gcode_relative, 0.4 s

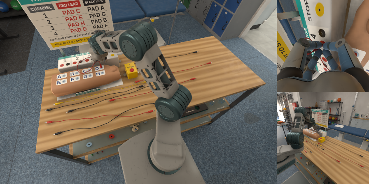R 738 182 944, 61 10 -79, -56 76 -33, 11, tips 0 -18 157, 13 0 155, 0 12 154, -16 0 156. Base. Head -18 56. Camera 8 141 1526, 53 -17 -83, -31 -95 0

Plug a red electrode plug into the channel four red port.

G91 G1 X0.0 Y0.0 Z0.0 A0.0 B0.0 C0.0 S27.7
M100 (thumb) 0.0 -10.0 2.7
M100 (index) 11.9 0.0 3.2
M100 (middle) 0.0 12.8 3.2
M100 (ring) -12.4 0.0 2.8
